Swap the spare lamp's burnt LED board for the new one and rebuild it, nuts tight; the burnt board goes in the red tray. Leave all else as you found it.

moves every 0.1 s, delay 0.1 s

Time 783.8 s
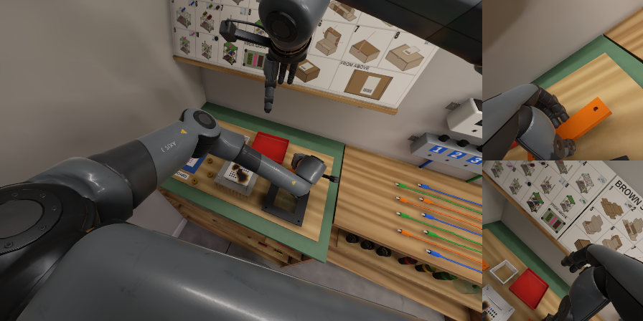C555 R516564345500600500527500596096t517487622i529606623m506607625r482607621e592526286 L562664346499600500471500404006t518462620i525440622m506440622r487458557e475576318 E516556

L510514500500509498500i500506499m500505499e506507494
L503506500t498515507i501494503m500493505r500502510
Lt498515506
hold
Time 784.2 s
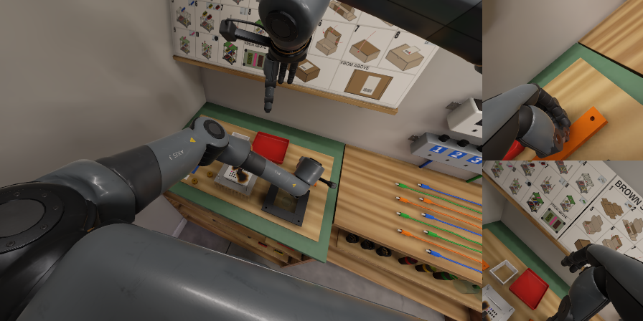C555 R516564345500600500527500596096t517487622i529606623m506607625r482607621e592526286 L566669346500600500460500408003t518461621i525441623m506442623r487459562e476577317 E516556

L500499500500500500500t500506501
L498492500500499500500t500511501i501494500m500493500
L493482500500496500500t500512500i501493500m500492500
L480478500500487500500t500507500
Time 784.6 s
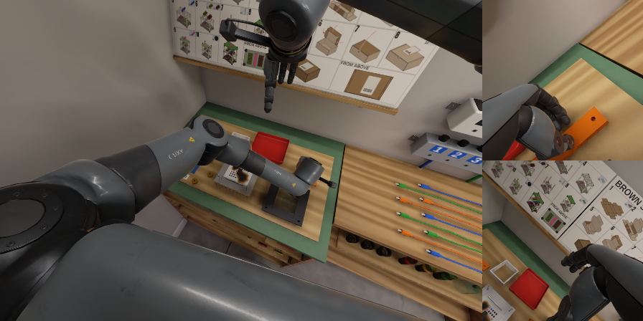C555 R516564345499600500527500596096t517487622i529606623m506607625r482607621e592526286 L566667346500600500461500408018t517470624i525436625m506436625r487460567e475577317 E516556

L464479501500478500500t500502500e478490513
L454481502500472501500e475491512
L451482502499469501500
L450483501499468501500
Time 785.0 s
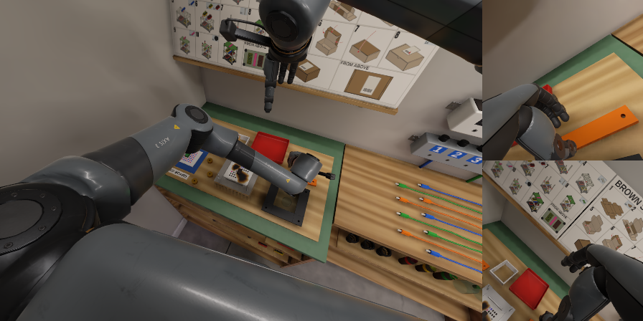C555 R516563345499600500527500596096t517487622i529606623m506607625r482607621e592526286 L549657347500600501495501400030t517477624i526430625m506430625r487460567e463572324 E516556

L450483502500468501500e473499505
L450483502500468501500e474498504
L449484502500468501500e473501502
L448491502500468501500e473505499
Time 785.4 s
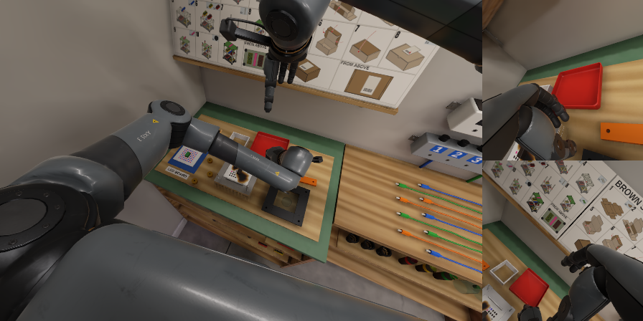C555 R516563345499600500527500596096t517487622i529606623m506607625r482607621e592526286 L527649348501600500543500410030t517477624i526430625m506430625r487460567e450572326 E516556

L448501501500468501500e474509496
L450512501499468501500e476513493
L453520502499470501500e478516491
L462520501500476501500e483513492
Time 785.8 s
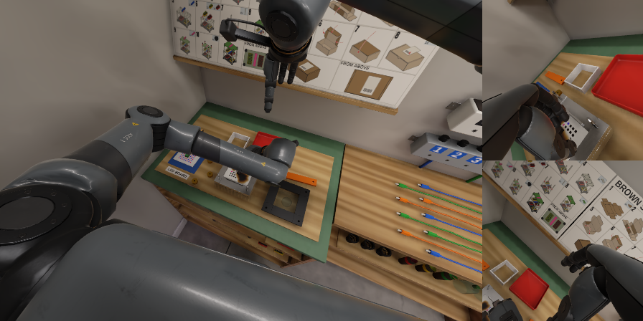C555 R516564345499600500527500596096t517487622i529606623m506607625r482607621e592526286 L505651348501600500580499440030t517477624i526430625m506430625r487460567e439577323 E516556

L472515501500482501500e488508494
L485508500500490500500
L494503500
hold
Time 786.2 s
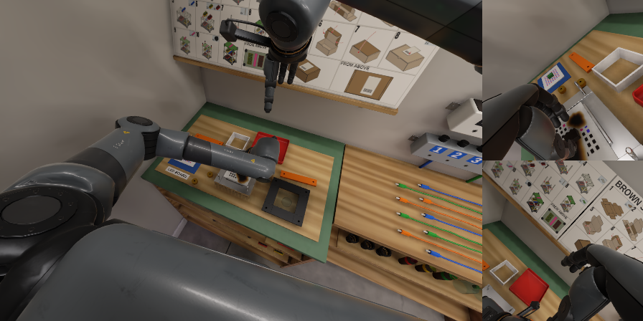C555 R516564345500600500527500596096t517487622i529606623m506607625r482607621e592526286 L495657348500600500591500459030t517477624i526430625m506430625r487460567e435580321 E516556

L501500500500500501500
hold
L500500500
L500500500
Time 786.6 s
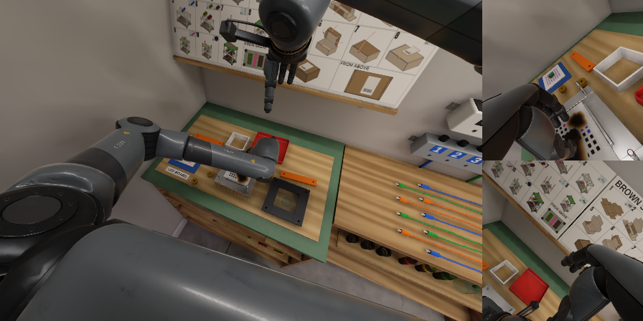C555 R516564345500600500527500596096t517487622i529606623m506607625r482607621e592526286 L495657349500600500591500459030t517477624i526430625m506430625r487460567e435580321 E516556

L501501500
L501503500
L501505500
L501505500
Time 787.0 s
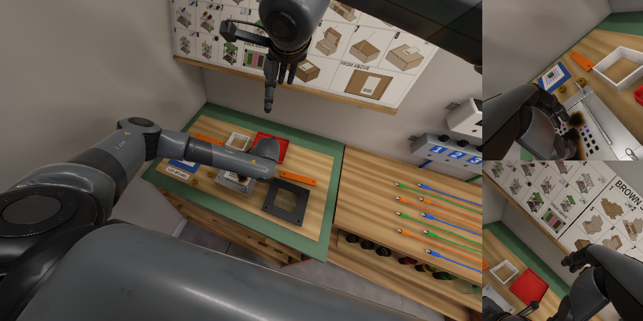C555 R516564345500600500527500596096t517487622i529606623m506607625r482607621e592526286 L495658349500600500591501459030t517477624i526430625m506430625r487460567e436580321 E516556

L500505500
L500505500
L500505499
L500506499
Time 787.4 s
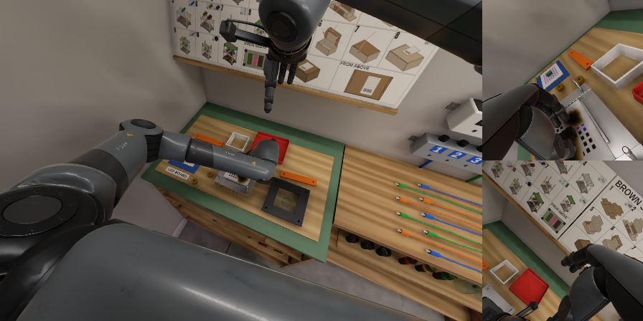C555 R516564345500600500527500596096t517487622i529606623m506607625r482607621e592526286 L495660349500600500591501459030t517477624i526430625m506430625r487460567e437581320 E516556

L500506500
L500505500
L500505500
L500500500
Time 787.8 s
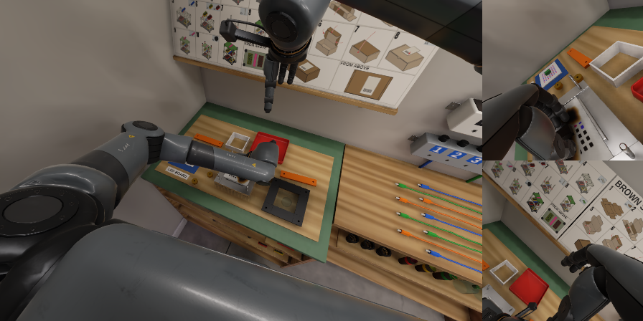C555 R516564345500600500527500596096t517487622i529606623m506607625r482607621e592526286 L495662349500600501591500459030t516476624i526430625m506430625r487460567e437582320 E516556

hold
hold
hold
hold
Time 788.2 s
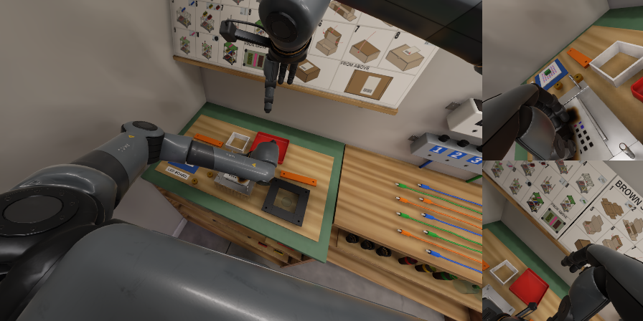C555 R516564345500600500527500596096t517487622i529606623m506607625r482607621e592526286 L495662349500600500591500459030t516477624i526430625m506430625r487460567e437582320 E516556

hold
Lt500495500i500503500m500504500
L499500500t500494500i500505500m500506500
Lt500494500
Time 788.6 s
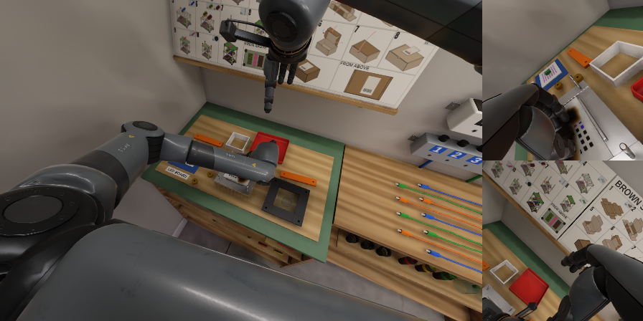C555 R516564345500600500527500596096t517487622i529606623m506607625r482607621e592526286 L495662349500600500591500459024t517474624i525433625m506433625r487460567e437582320 E516556

Lt500495500i500505500m500506500
Lt500495500i500505500m500506500
Lt500495500i500505500m500506500
Lt500497500i500505500m500501500
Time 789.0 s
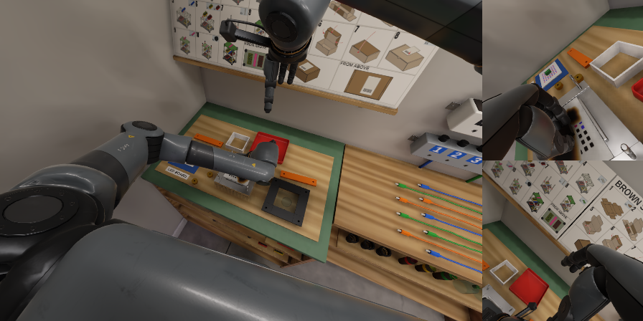C555 R516564345500600500527500596096t517487622i529606623m506607625r482607621e592526286 L495662349500600500591500459014t517469624i525439625m506439625r487460567e437582320 E516556

Lt500500499i500505500m500500499
Lt501491498i500503499m500505498
Lt502482494i500506497m500510496r500500497
Lt503474491i499510496m500513495
Li499511496r500500497
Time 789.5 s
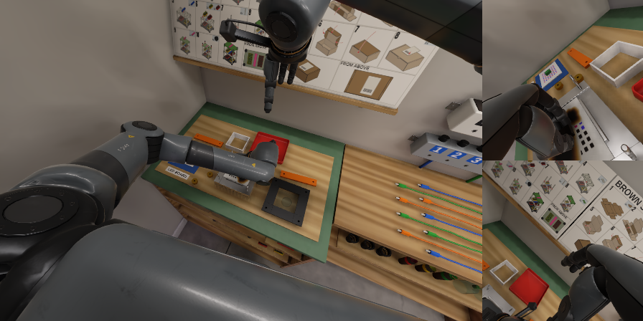C555 R516564345500600500527500596096t517487622i529606623m506607625r482607621e592526286 L495662349500600500591500459011t517468624i525440625m506440625r487460565e437582320 E516556

Lr500500497
Lm500512494r500500497
Lr500500497
hold
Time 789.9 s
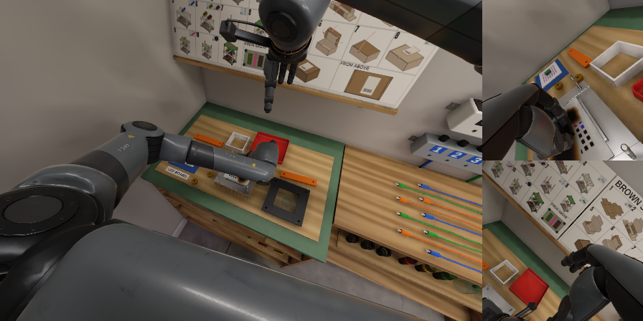C555 R516564345500600500527500596096t517487622i529606623m506607625r482607621e592526286 L495662349500600500591501459010t517467624i525440625m506441625r487460561e437582320 E516556

Lr500499497
hold
L500496500
L500488500r500499498
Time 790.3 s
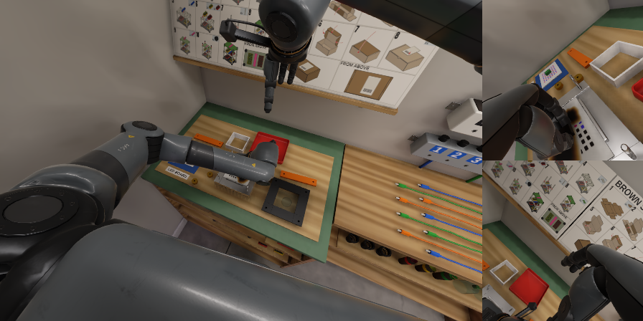C555 R516564345500600500527500596096t517487622i529606623m506607625r482607621e592526286 L495661349500600500591500459010t517467624i525440625m506441625r487459558e437582320 E516556

L501480500499501499500
L502477501499502499500
L504476505500505500500
L510474514500515501500
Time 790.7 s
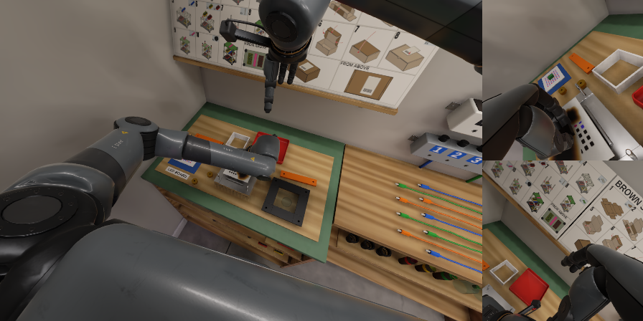C555 R516564345500600500527500596096t517487622i529606623m506607625r482607621e592526286 L496653349501600500590499457010t517467624i525440625m506441625r486458556e435580321 E516556

L518477523500525500500e503476511
L525487532500534500500e505477510
L530496537500539499500e505480508
L531501538500542499500e504484506
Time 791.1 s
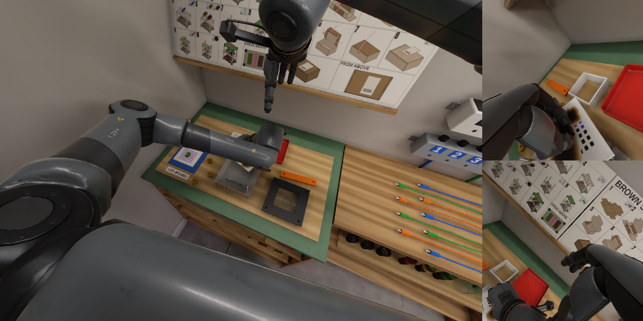C555 R516564345500600500527500596096t517487622i529606623m506607625r482607621e592526286 L506646363500600499559499419010t517467624i525440625m506441625r486458556e437569326 E516556

L529506538500541499500e504489504
L527516536500539499500e506496502
L526524533501536499500e510503500
L525528531501534498500e514508499
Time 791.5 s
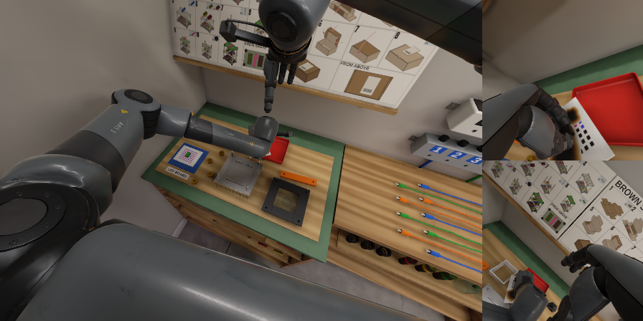C555 R516564345500600500527500596096t517487622i529606623m506607625r482607621e592526286 L518652379499600499503499400010t517467624i525440625m506441625r486458556e441567327 E516556

L522528527500530498500e517510498
L517523521500523499500
L511515514501516499500
L505507507501508499500
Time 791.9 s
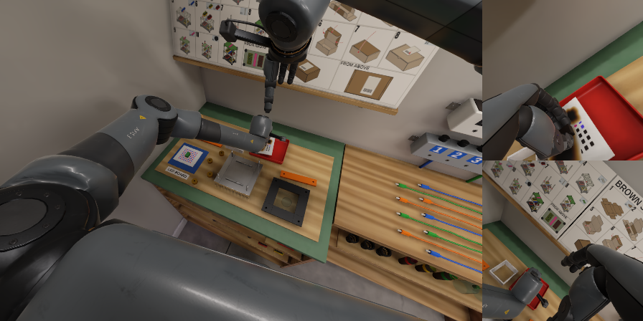C555 R516564345500600500527500596096t517487622i529606623m506607625r482607621e592526286 L526661388499600500466499406010t517467624i525440625m506441625r486458556e448570326 E516556

hold
hold
hold
L501500500500500499500
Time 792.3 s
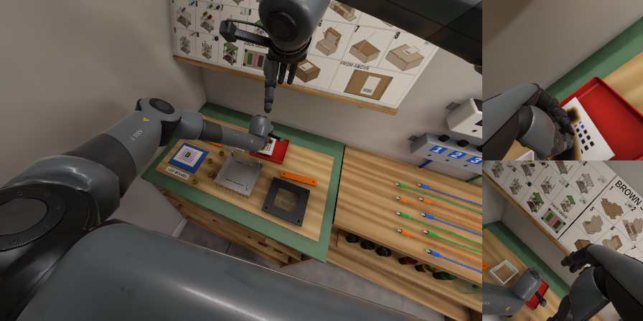C555 R516564345500600500527500596096t517487622i529606623m506607625r482607621e592526286 L526662389500600500465500406010t517467624i525440625m506441625r486458556e448571326 E516556

L502500501500501499500
L503500502500502500500
L504501502500503500500
L504501502500503500500
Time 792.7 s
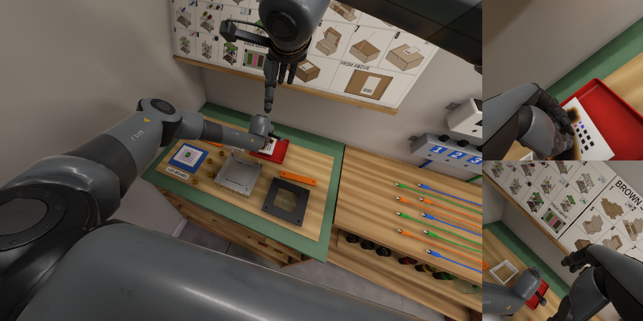C555 R516564345500600500527500596096t517487622i529606623m506607625r482607621e592526286 L528662390501600500462500407010t517467624i525440625m506441625r486458556e450571326 E516556

L501502501
L500504500
L500505500
L500504500
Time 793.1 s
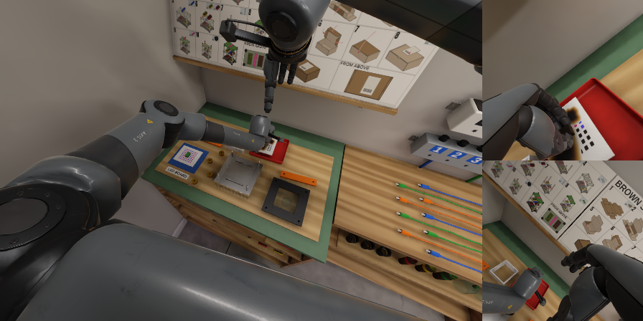C555 R516564345500600500527500596096t517487622i529606623m506607625r482607621e592526286 L528664390500600500461500408010t517467624i525440625m506441625r486458556e451572325 E516556

L500505499
L500505499
L500504500
L500504501
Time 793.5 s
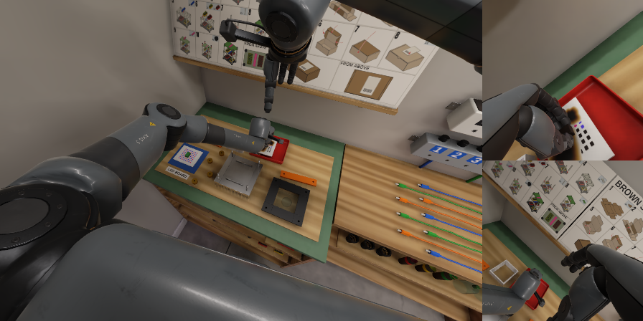C555 R516564345500600500527500596096t517487622i529606623m506607625r482607621e592526286 L528666390500600500461500408010t517467624i525440625m506441625r486458556e451574325 E516556

L500504500
L500504499
L500505499
L500505500
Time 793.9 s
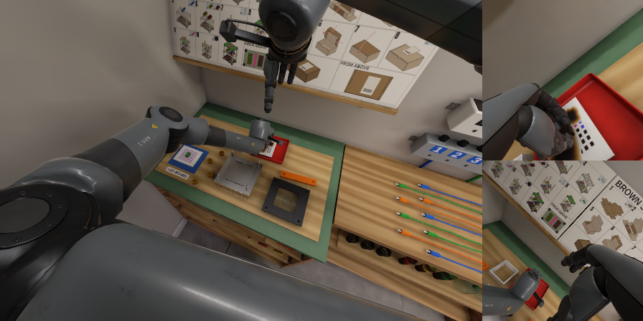C555 R516564345500600500527500596096t517487622i529606623m506607625r482607621e592526286 L528668390500600500461500408010t517467624i525440625m506441625r486458556e452576324 E516556

L500504500
L500504500t502477491m500511495r500499500
L500500500
hold
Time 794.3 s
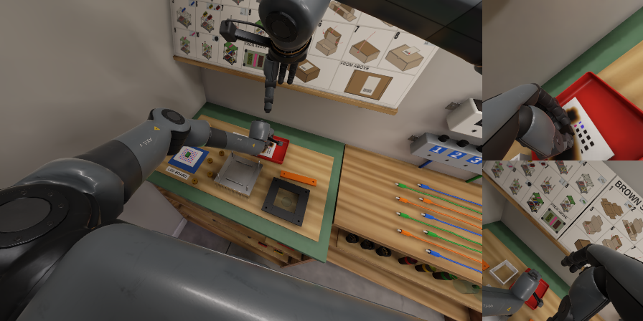C555 R516564345500600500527500596096t517487622i529606623m506607625r482607621e592526286 L528669390500600500461500408010t517467624i525440625m506441625r486457556e453576324 E516556

hold
L500500500
hold
hold
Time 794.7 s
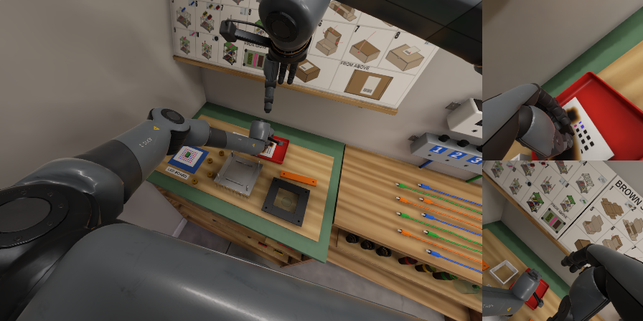C555 R516564345500600500527500596096t517487622i529606623m506607625r482607621e592526286 L528669390500600500461500408010t516467623i525440625m506441625r486457556e453576324 E516556

Lt501484495i499508497m500507497
L500499500t500496499i500502499m500502499
L500498500t500501500i500499500m500499500
L500498500t500501500i500499500m500499500
L500498499t500501500i500498500m500498500
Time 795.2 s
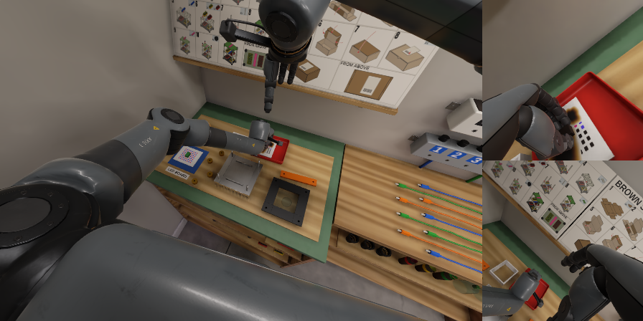C555 R516564345500600500527500596096t517487622i529606623m506607625r482607621e592526286 L528669390500600500461500408014t516469624i525439625m506439625r486457556e453576324 E516556

L500496499t500502500i500497500m500498500
L500488500t500506500i501494500m500493500r500501502
L497480500500499501500t500507500i501493500m500492500r500501505
L486480498500494501500r500501505
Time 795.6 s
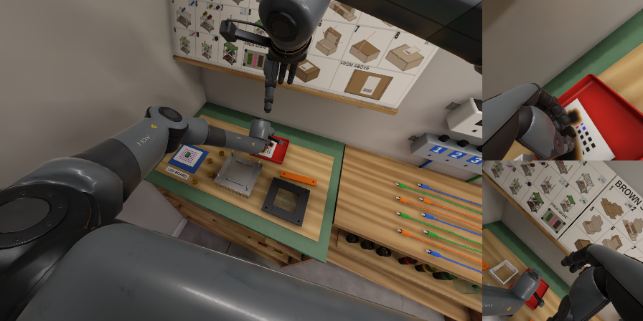C555 R516564345499600500527500596096t517487622i529606623m506607625r482607621e592526286 L528665390500600500461500408023t516473624i525434625m506434625r486457557e450573325 E516556

L473483496500488500500r500501505
L461489494500482500500r500501505e467490501
L454492494500479500500t501500500r500501504e467491499
L451493493499478500500r500501503e467494497
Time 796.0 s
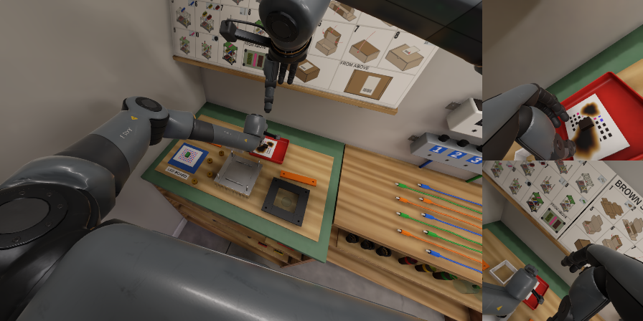C555 R516564345499600500527500596096t517487622i529606623m506607625r482607621e592526286 L515658388500600500481500402030t516477624i526430625m506430625r487459564e436569326 E516556

L452494493499477500500e469495495
L452494493500477501500e472494494
L453494493500478501500e474494493
L452498493499478500500e475496492
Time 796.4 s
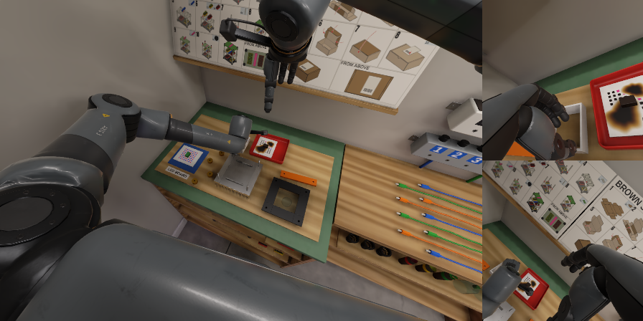C555 R516564345499600500527500596096t517487622i529606623m506607625r482607621e592526286 L493655385500600500516500401030t517477624i526430625m506430625r487460566e423566323 E516556

L451502493499477500500e477497491
L451506493499477501500e481500491
L453508493500478501500e483501491
L453510492500478501500e484501491
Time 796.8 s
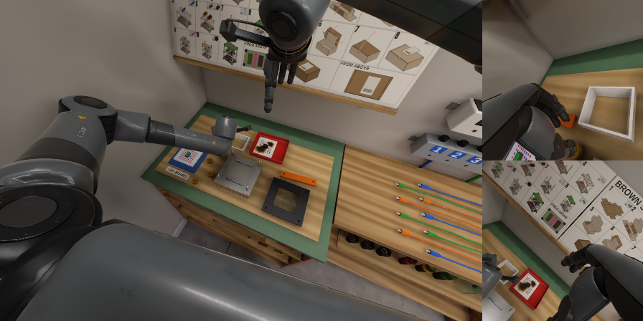C555 R516564345499600500527500596096t517487622i529606623m506607625r482607621e592527286 L472656382500600500549500413030t517477624i526430625m506430625r487460566e413566319 E516556

L452510493500478501500e485501491
L452509494500478500500e484499490
L452509493500478500500
L453509493499479501500
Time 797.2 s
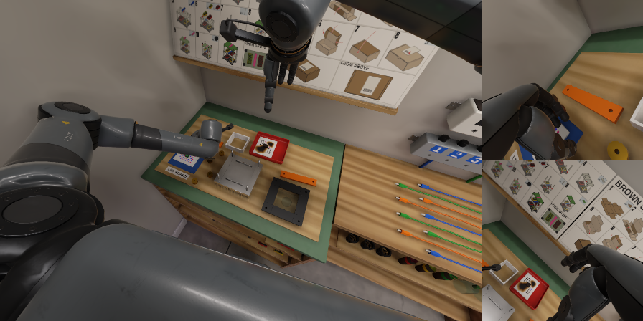C555 R516564345499600500527500596096t517487622i529606623m506607625r482607621e592526286 L450660379500600500575500434030t517477624i526430625m506430625r487460566e406565314 E516556

L456508494499479501500
L465506495500483500500
L476506496500489500500
L487503498500494501500
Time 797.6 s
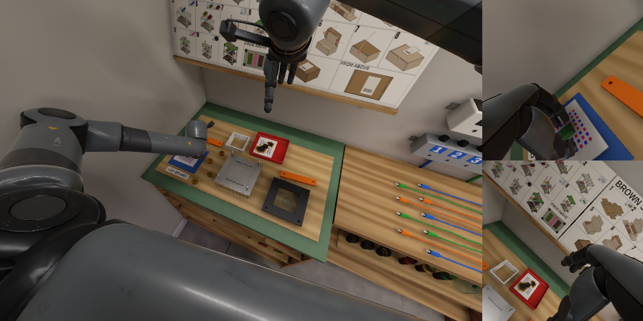C555 R516564345500600500527500596096t517487622i529606623m506607625r482607621e592526286 L433664376500600500590500457030t517477624i526430625m506430625r487460566e402566311 E516556

hold
hold
hold
hold
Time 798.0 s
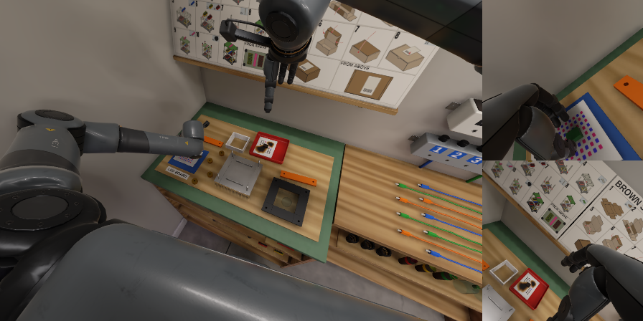C555 R516564345500600500527500596096t517487622i529606623m506607625r482607621e592526286 L431664376500600500592500460030t517477624i526430625m506430625r487460566e402566311 E516556

hold
L501500501
L502500502500501499500
L502500502
L501501502500501500500
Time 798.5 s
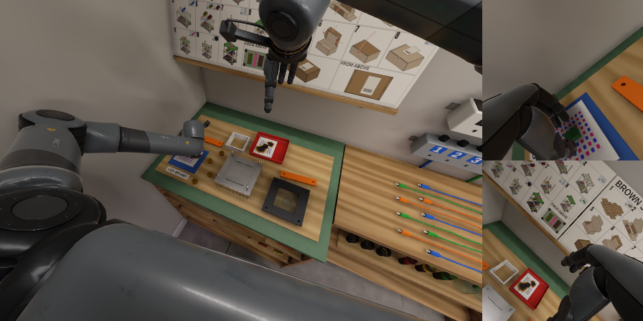C555 R516564345500600500527500596096t517487622i529606623m506607625r482607621e592526286 L431664376500600500591500460030t517477624i526430625m506430625r487460566e402566311 E516556

L502502502
L501503501
L500504500e502499502
L500505500
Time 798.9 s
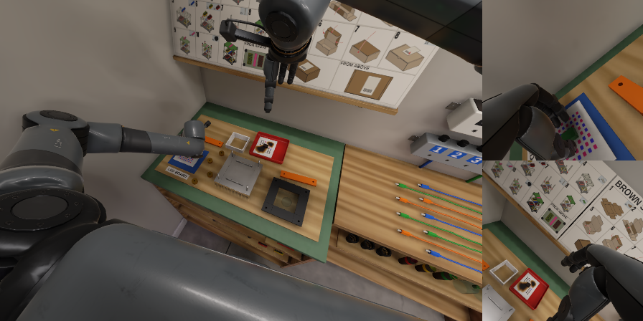C555 R516564345500600500527500596096t517487622i529606623m506607625r482607621e592526286 L432666377500600500591500459030t517477624i526430625m506430625r487460566e403567312 E516556

L501504500
L500504500
L500505500
L500505500
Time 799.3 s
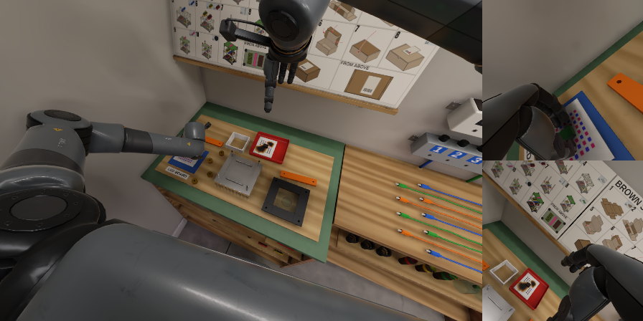C555 R516564345500600500527500596096t517487622i529606623m506607625r482607621e592526286 L432668377500600500591500459030t517477624i526430625m506430625r487460566e404568312 E516556

L500504499
L500504499
L500504500
L500500500
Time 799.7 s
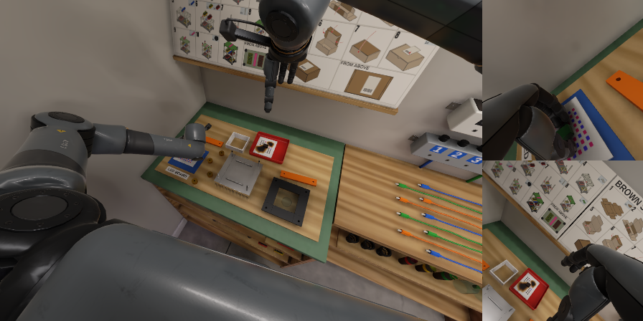C555 R516563345500600500527500596096t517487622i529606623m506607625r482607621e592526286 L432669377500600500591500459030t517477624i526430625m506430625r487460566e405569313 E516556

hold
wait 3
Lm500500499
Lt500496500i500503500m500504500
Lt500494500i500505500m500505500
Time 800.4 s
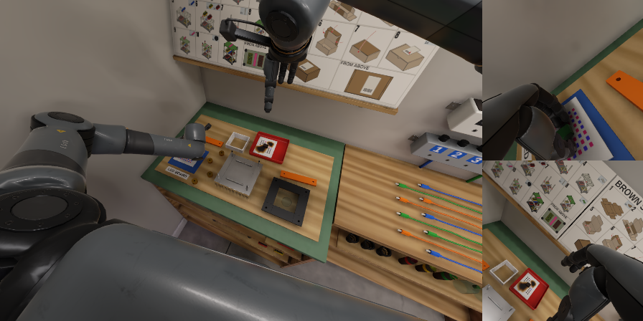C555 R516564345500600500527500596096t517487622i529606623m506607625r482607621e592526286 L432669377500600500591500459030t517477624i526430625m506430624r487460566e405569312 E516556

Lm500505500
Lt500495500i500505500m500505500
Lt500495500i500505500m500505500
Lt500495500i500505500m500505500
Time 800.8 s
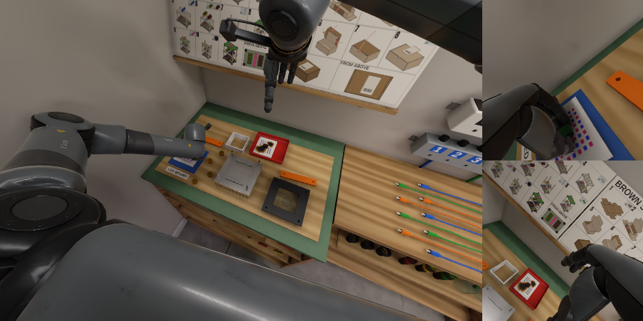C555 R516564345500600500527500596096t517487622i529606623m506607625r482607621e592526286 L432669377500600500591500459018t517471624i525436625m506437625r487460566e405569312 E516556

Lt500494500i500505500m500506500
Lt500498499i500501499m500501499
Lt501489496i500504498m500505497r500500499
Lt502480493i499508497m500508496r500500497
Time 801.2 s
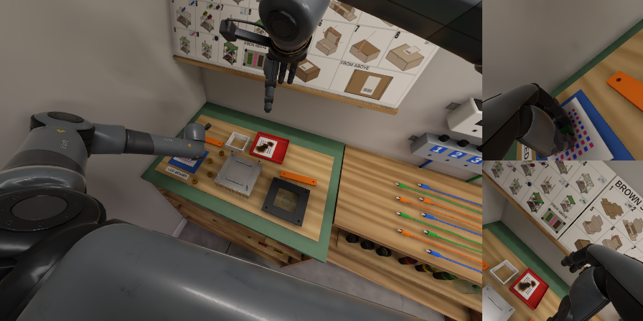C555 R516564345500600500527500596096t517487622i529606623m506607625r482607621e592526286 L432669377500600500591500459013t517469624i525439625m506439625r487460566e405569312 E516556

Lt503476491i499511496m500511495
Li499512496r500500497
Lm500511495r500500497
Lr500500497
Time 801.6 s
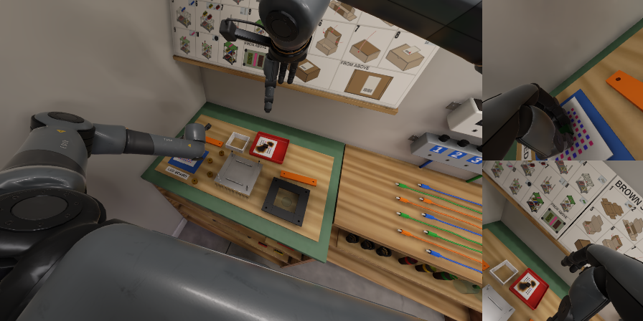C555 R516564345500600500527500596096t517487622i529606623m506607625r482607621e592526286 L432669377500600500591500459010t517466623i525439624m506440624r487460563e405569312 E516556

Lr500500497
L500499500
L502497499r500499497
L508492496501500500500
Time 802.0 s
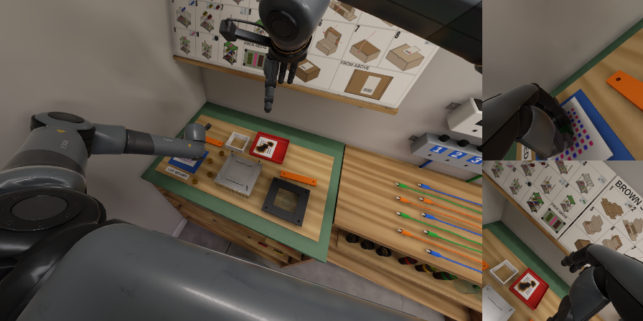C555 R516564345500600500527500596096t517487622i529606623m506607625r482607621e592526286 L432669377500600500591500459010t517466623i525439624m506440624r487460559e405568312 E516556

L516487492
L526485488t502478492r500499499
L535485484
L540485482e511500508
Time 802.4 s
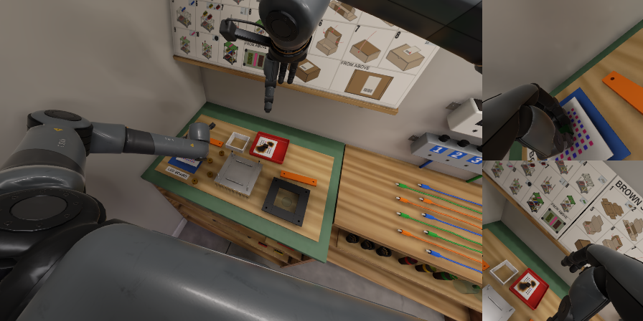C555 R516564345500600500527500596096t517487622i529606623m506607625r482607621e592526286 L441663373500600501591500459010t517466623i525439624m506440624r487458557e406568313 E516556

L541486481
L542487481
L542489481
L542492481e522507510
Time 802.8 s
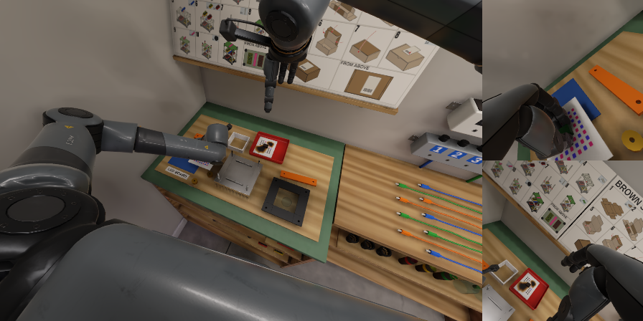C555 R516564345500600500527500596096t517487622i529606623m506607625r482607621e592526286 L459658365500600501591500459010t516466623i525439624m506440624r487458557e412570317 E516556

L543496481
L543498480
L543499480
L541501481e531512506
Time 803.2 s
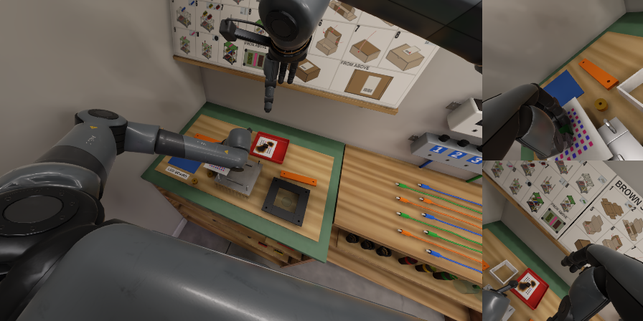C555 R516564345500600500527500596096t517487622i529606623m506607625r482607621e592526286 L478656356500600500591500459010t516466623i525439624m506440624r487458557e424575320 E516556

L538502483
L530503486
L521504491
L510503496
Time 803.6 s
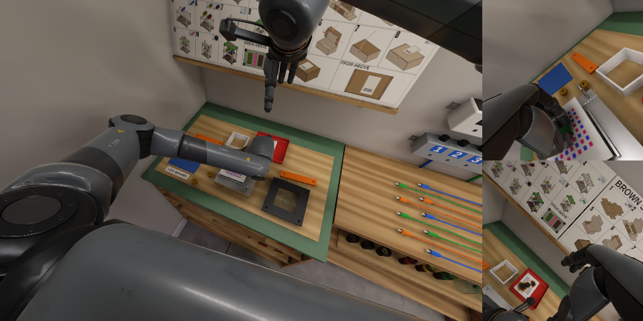C555 R516563345500600500527500596096t517487622i529606623m506607625r482607621e592526286 L493657349500600500591500459010t516466623i525439624m506440624r487458557e435580321 E516556

L502501499
hold
hold
hold
